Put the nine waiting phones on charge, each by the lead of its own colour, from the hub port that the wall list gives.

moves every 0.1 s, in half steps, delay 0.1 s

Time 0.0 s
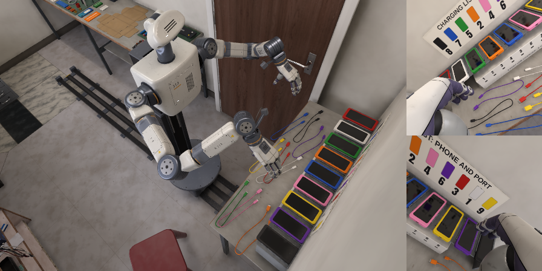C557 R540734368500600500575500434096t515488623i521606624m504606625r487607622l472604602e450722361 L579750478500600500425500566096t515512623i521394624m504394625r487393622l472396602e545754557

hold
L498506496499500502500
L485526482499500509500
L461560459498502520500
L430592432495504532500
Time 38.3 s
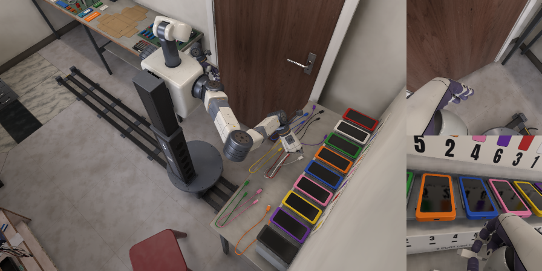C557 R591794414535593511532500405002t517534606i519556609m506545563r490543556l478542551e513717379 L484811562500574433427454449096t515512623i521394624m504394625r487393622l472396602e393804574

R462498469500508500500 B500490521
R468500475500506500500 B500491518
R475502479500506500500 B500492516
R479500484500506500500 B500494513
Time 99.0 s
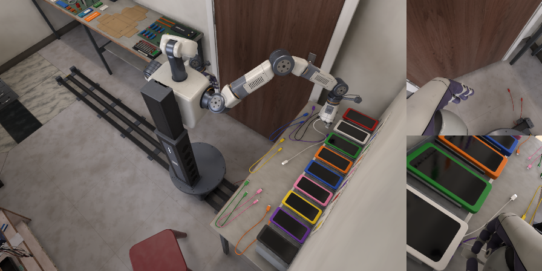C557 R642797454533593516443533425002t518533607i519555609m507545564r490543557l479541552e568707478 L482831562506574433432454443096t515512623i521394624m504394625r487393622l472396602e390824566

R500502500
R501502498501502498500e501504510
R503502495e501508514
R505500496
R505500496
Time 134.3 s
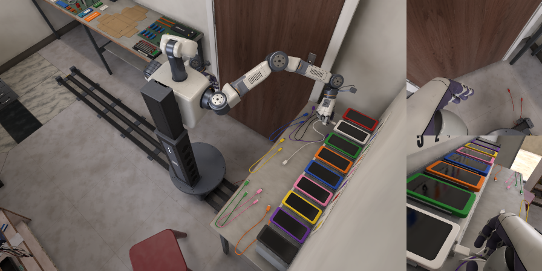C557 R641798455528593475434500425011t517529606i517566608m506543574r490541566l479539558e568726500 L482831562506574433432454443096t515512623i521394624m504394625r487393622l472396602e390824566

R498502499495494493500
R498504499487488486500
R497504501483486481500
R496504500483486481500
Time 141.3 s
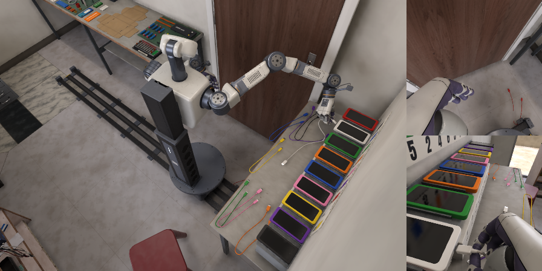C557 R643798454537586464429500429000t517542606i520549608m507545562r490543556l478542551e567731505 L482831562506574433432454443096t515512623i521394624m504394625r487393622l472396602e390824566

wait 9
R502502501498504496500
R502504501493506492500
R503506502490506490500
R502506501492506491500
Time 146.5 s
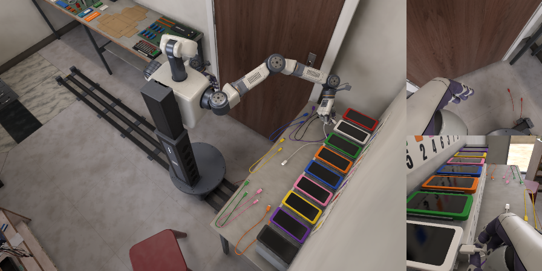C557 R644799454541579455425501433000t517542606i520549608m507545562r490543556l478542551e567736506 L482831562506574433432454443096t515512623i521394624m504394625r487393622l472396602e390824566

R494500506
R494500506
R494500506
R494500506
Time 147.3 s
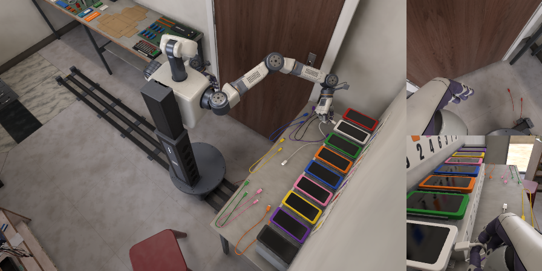C557 R643799455541580455425501434000t517542606i520549608m507545562r490543556l478542551e566736508 L482831562506574433432454443096t515512623i521394624m504394625r487393622l472396602e390824566

Rt501505496i501496496m500501498r500501498l500501498
Rt504519485i505481482m500501497
Rt506527476i505474473m500500499r499501499
Ri507474473m500500501l500500501
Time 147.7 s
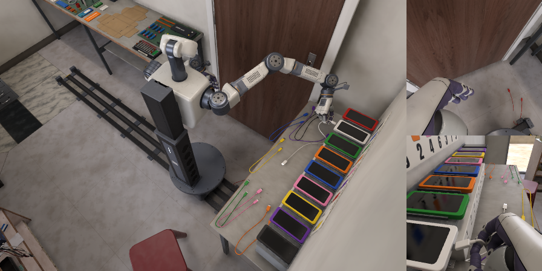C557 R643799455541580455425501434000t516542605i520550607m507546560r490543554l478543549e566736508 L482831562506574433432454443096t515512623i521394624m504394625r487393622l472396602e390824566

Ri507474473r500500501l500499501
Rt507527477i507473473m500500502
Rl501499501
hold
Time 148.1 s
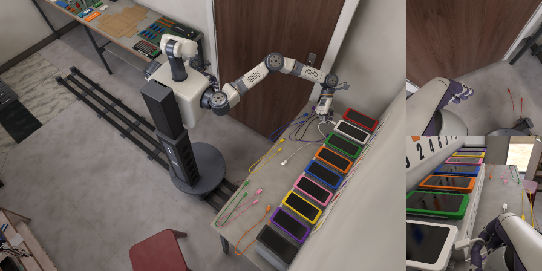C557 R643799455541580455425501434000t516543605i519550608m507546562r490543555l478542550e566736508 L482831562506574433432454443096t515512623i521394624m504394625r487393622l472396602e390824566

Rt507527476
Rm500499500
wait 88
R500502500503500502500
R502504501506498506500
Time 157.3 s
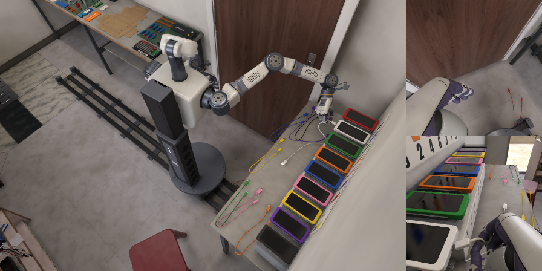C557 R643799455541580455425501433000t516543606i519551608m507545562r490543555l478542551e566736508 L482831562506574433432454443096t515512623i521394624m504394625r487393622l472396602e390824566

R503506502508498507500
R502506504506498506500
R501506503505498507500
R502506504507496508500
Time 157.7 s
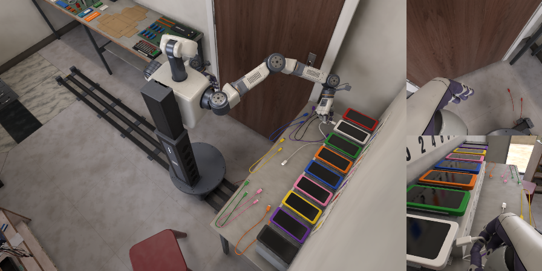C557 R643800456538583460426501432000t516543606i519551608m507545562r490543555l478542551e567735506 L482831562506574433432454443096t515512623i521394624m504394625r487393622l472396602e390824566

R503506502507496508500
R503506502508496507500e509492484
R502506501506498506500
R502504501506498506500
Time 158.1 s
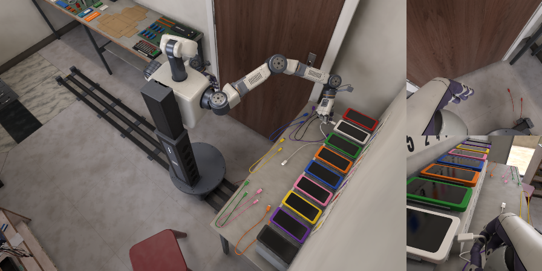C557 R643802457534587465428500431000t516543606i519551608m507545562r490543555l478542551e568734504 L482831562506574433432454443096t515512623i521394624m504394625r487393622l472396602e390824566

R502502501504498505500
hold
hold
hold
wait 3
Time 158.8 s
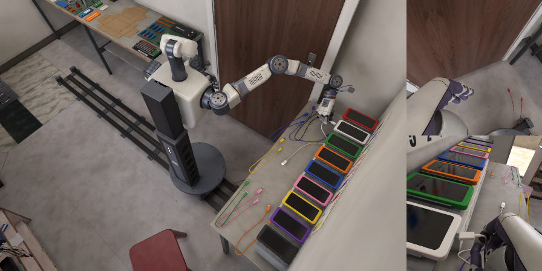C557 R643802457532589467429500430000t516543606i519551608m507545562r490543555l478542551e569734502 L482831562506574433432454443096t515512623i521394624m504394625r487393622l472396602e390824566

hold
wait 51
R500502500
R502504501
R503506499501500503500
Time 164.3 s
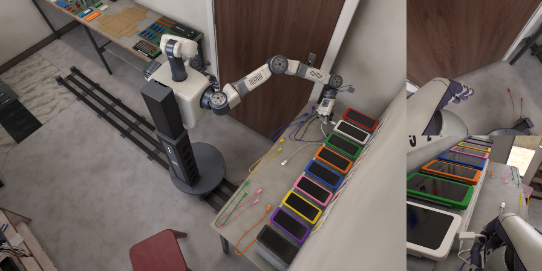C557 R643802457532589467429500430000t516543606i519551608m507545562r490543555l478542551e569734502 L482831562506574433432454443096t515512623i521394624m504394625r487393622l472396602e390824566

R503506499502500504500
R503508499
R502508501502500501500
R502506501502500501500
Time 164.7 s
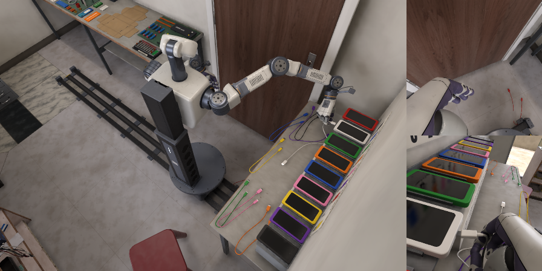C557 R644804457530590468429499430000t516543606i519551608m507545562r490543555l478542551e570735501 L482831562506574433432454443096t515512623i521394624m504394625r487393622l472396602e390824566

hold
hold
hold
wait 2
R498500499
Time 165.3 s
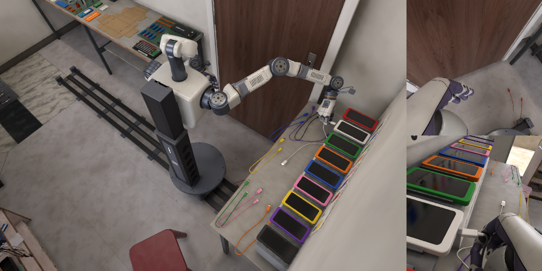C557 R644804457530590469429499430000t516543606i519551608m507545562r490543555l478542551e571736500 L482831562506574433432454443096t515512623i521394624m504394625r487393622l472396602e390824566

hold
hold
hold
hold
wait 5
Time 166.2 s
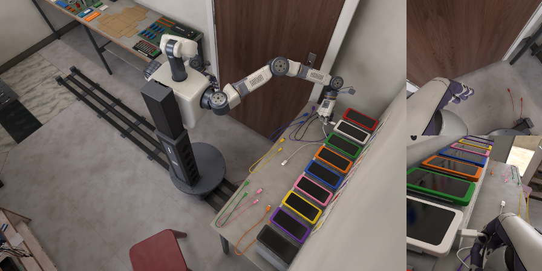C557 R644804457530590469429499430000t516543606i519551608m507545562r490543555l478542551e570735501 L482831562506574433432454443096t515512623i521394624m504394625r487393622l472396602e390824566

hold
hold
hold
hold
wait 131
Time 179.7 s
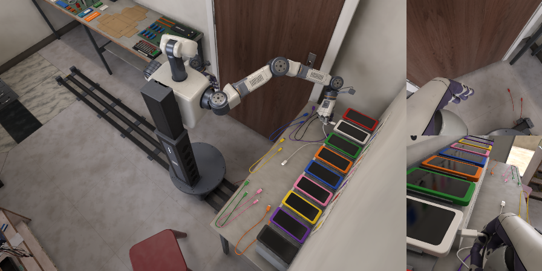C557 R644804457530590469429499430000t516543606i519551608m507545562r490543555l478542551e570735501 L482831562506574433432454443096t515512623i521394624m504394625r487393622l472396602e390824566

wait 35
R502500501
R506500501
R506500501
R506500501
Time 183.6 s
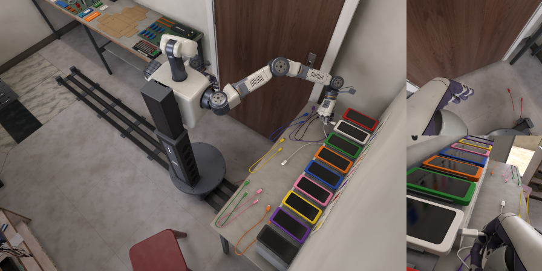C557 R645804457530590469429499430000t516543606i519551608m507545562r490543555l478542551e571736500 L482831562506574433432454443096t515512623i521394624m504394625r487393622l472396602e390824566

R503500502
R503500502
hold
R502500501
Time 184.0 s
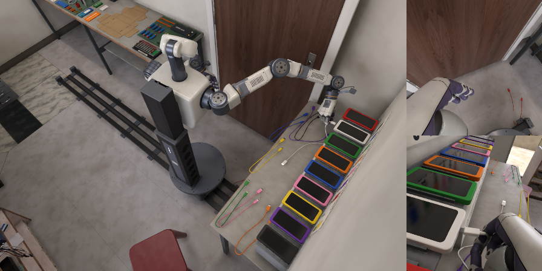C557 R645804458530590469429499430000t516543606i519551608m507545562r490543555l478542551e571737500 L482831562506574433432454443096t515512623i521394624m504394625r487393622l472396602e390824566

hold
hold
hold
hold
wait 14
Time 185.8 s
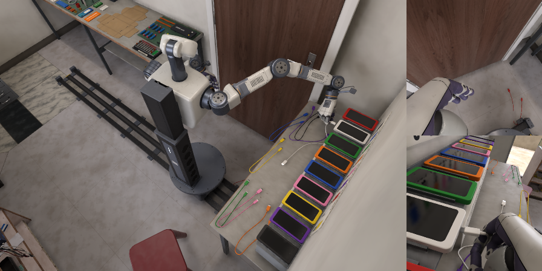C557 R645804458530590469429499430000t516543606i519551608m507545562r490543555l478542551e571737499 L482831562506574433432454443096t515512623i521394624m504394625r487393622l472396602e390824566

hold
hold
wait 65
R502502501
R503502502
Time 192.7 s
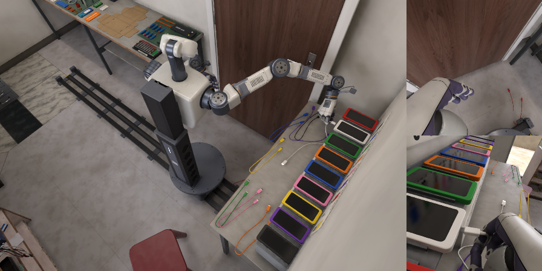C557 R645804458530590469429499430000t516543606i519551608m507545562r490543555l478542551e571737499 L482831562506574433432454443096t515512623i521394624m504394625r487393622l472396602e390824566

R505504503
R506504501
hold
hold
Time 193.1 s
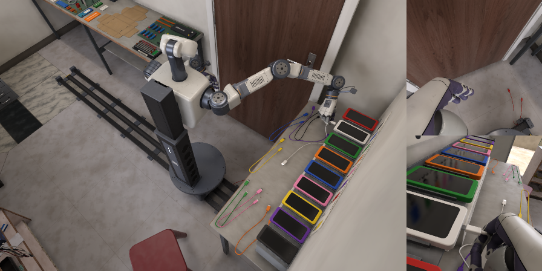C557 R646805458530590469429499430000t516543606i519551608m507545562r490543555l478542551e572738499 L482831562506574433432454443096t515512623i521394624m504394625r487393622l472396602e390824566

hold
hold
hold
hold
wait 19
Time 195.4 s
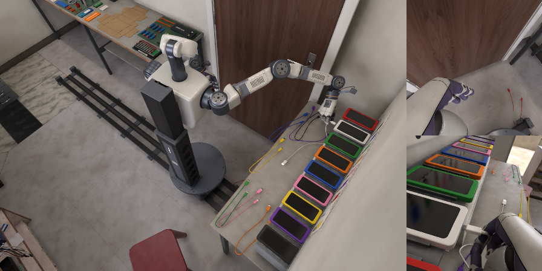C557 R646805458530590469429499430000t516543606i519551608m507545562r490543555l478542551e572738499 L482831562506574433432454443096t515512623i521394624m504394625r487393622l472396602e390824566

hold
hold
hold
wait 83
R501502498494500506500
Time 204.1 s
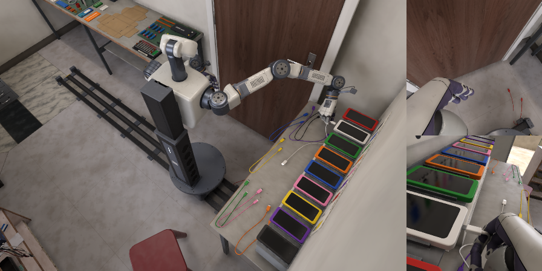C557 R646805458530590469429499430000t516543606i519551608m507545562r490543555l478542551e572738499 L482831562506574433432454443096t515512623i521394624m504394625r487393622l472396602e390824566

R499502497490500510500
R500504496488500514500
R499504497488500514500
R499504497487500511500
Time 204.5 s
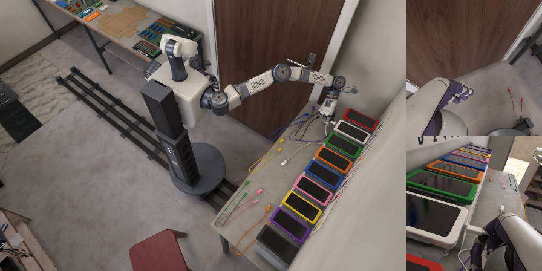C557 R646805458523590462429489430000t516543606i519551608m507545562r490543555l478542551e573743497 L482831562506574433432454443096t515512623i521394624m504394625r487393622l472396602e390824566

R500504496488500509500
R500502496492500507500
hold
hold
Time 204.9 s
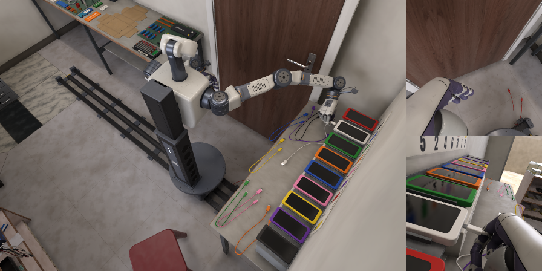C557 R646806457518588456430480432000t516543606i519551608m507545562r490543555l478542551e575750494 L482831562506574433432454443096t515512623i521394624m504394625r487393622l472396602e390824566

R501498498
R501496498
hold
R504496498
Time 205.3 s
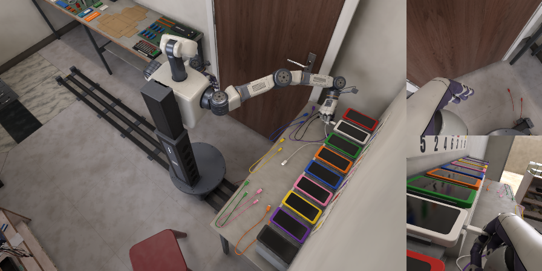C557 R646805457518588455430480432000t516543606i519551608m507545562r490543555l478542551e575750494 L482831562506574433432454443096t515512623i521394624m504394625r487393622l472396602e390824566

hold
R505500496
hold
R503502495
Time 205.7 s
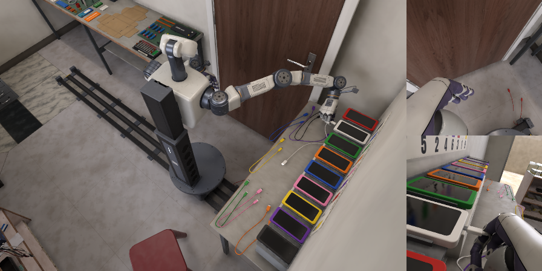C557 R646805457518588455430480432000t516543606i519551608m507545562r490543555l478542551e575750493 L481831562506574433432454443096t515512623i521394624m504394625r487393622l472396602e390824566

hold
hold
hold
R502500497501498503500
R502500497498498503500
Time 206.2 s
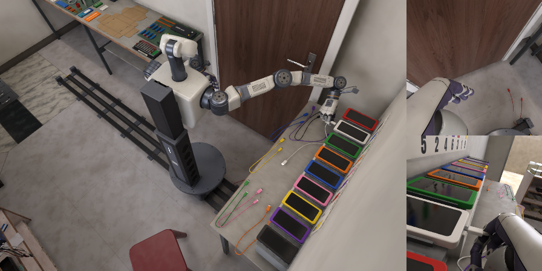C557 R646805456518588455430480432000t516543606i519551608m507545562r490543555l478542551e575750493 L481831562506574433432454443096t515512623i521394624m504394625r487393622l472396602e390824566

R503502495497500505500
R503502495497500505500
R503502495498500503500
R503502495496500502500
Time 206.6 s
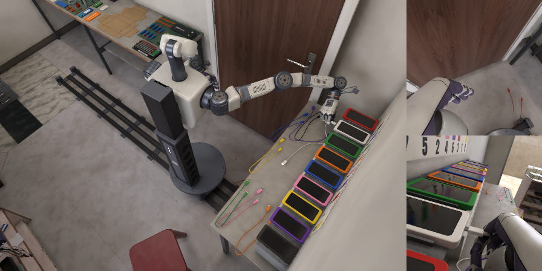C557 R646805456516587453430477432000t516543606i519551608m507545562r490543555l478542551e576752491 L482831562506574433432454443096t515512623i521394624m504394625r487393622l472396602e390824566

hold
hold
hold
R502502497500498504500
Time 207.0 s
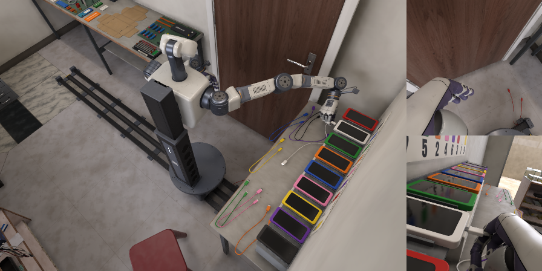C557 R646805456515586452430475433000t516543606i519551608m507545562r490543555l478542551e576754490 L481831562506574433432454443096t515512623i521394624m504394625r487393622l472396602e390824566

R503502495497498505500
R503504495497498505500
R503504495497500505500
R504502493497500505500
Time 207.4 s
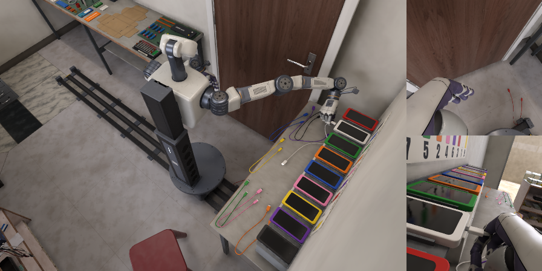C557 R646805456514585450431472433000t516543606i519551608m507545562r490543555l478542551e577756488 L481831562506574433432454443096t515512623i521394624m504394625r487393622l472396602e390824566

R502502492496500507500e512538442
R501502494e505528455
hold
hold
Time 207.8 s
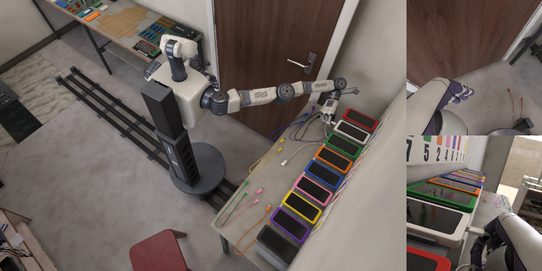C557 R646805455511584448432468434000t516543606i519551608m507545562r490543555l478542551e579763480 L482831562506574433432454443096t515512623i521394624m504394625r487393622l472396602e390824566

hold
R505502496503498499500e500494512
Re498486524
R506500497505500499500e496480523
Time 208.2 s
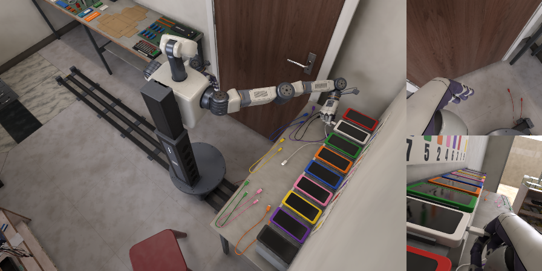C557 R646805455512585448432469434000t516543606i519551608m507545562r490543555l478542551e579763480 L482831562506574433432454443096t515512623i521394624m504394625r487393622l472396602e390824566

R505500496505500499500e497480521 Le500502500
R506502494505498499500
R506498494504498498500
hold
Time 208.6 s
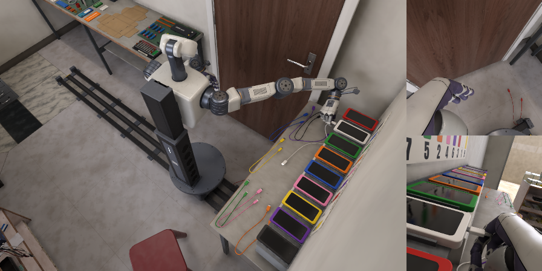C557 R646805455514586450431472433000t516543606i519551608m507545562r490543555l478542551e578759486 L481831562506574433432454443096t515512623i521394624m504394625r487393622l472396602e390824566

hold
R505502496
hold
hold
R504502498504498500500
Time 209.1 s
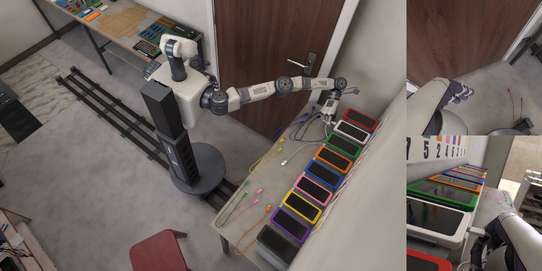C557 R646805455515586450430473433000t516543606i519551608m507545562r490543555l478542551e577758487 L481831562506574433432454443096t515512623i521394624m504394625r487393622l472396602e390824566

hold
R501500498505498499500
R499502497505500499500
R500502500505500499500
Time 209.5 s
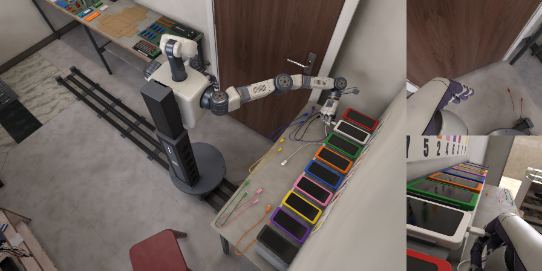C557 R646805455516587453430476432000t516543606i519551608m507545562r490543555l478542551e576755490 L482831562506574433432454443096t515512623i521394624m504394625r487393622l472396602e390824566

R500504500505500499500
R502504501506498497500
R500504500507498495500
R500504500507500495500
